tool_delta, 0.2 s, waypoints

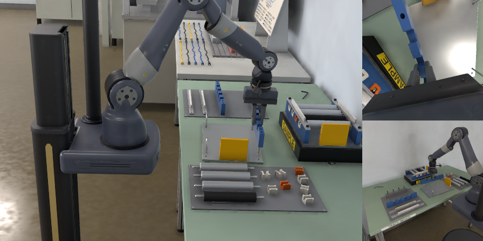R 292 669 1555, 0 100 0, -100 0 5, 16. Base. Camera 756, 2 40 92, 100 -4 0

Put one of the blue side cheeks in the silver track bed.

R500500513500500500484 B500500500
